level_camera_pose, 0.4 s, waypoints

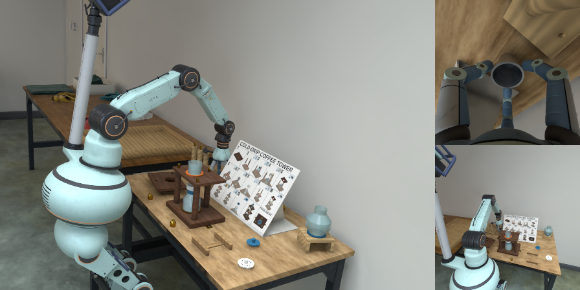R 83 777 1985, 1 100 0, 79 -1 61, 56, tips 0 -36 146, 31 18 146, -31 18 147. Base. Camera 839, 3 30 95, 100 -9 0
R521694746501600500579499561056t500500500i500500500m500500500 B500500500

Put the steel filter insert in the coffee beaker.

R521694746501600500579499561037t500517495i479488492m522488492
